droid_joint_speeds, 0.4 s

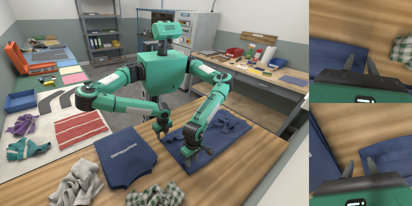R joints 99 46 -111 125 -92 72 -109, 457 -171 888, -1 5 -100, -11 99 5, 43. L joints 96 -6 -111 62 95 -75 78, 673 -105 890, 15 9 -98, 19 -98 -6, 40. Torso joints 601. Base. Camera 973 -464 1555, -74 34 -58, 39 92 3

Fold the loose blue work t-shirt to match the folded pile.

[-0.02, -0.03, 0.00, -0.01, -0.01, -0.01, -0.14, 0.61, -0.05, -0.10, 0.01, -0.16, 0.00, -0.02, -0.03, 0.63, 0.000, 0.000, 0.000, 0.000]
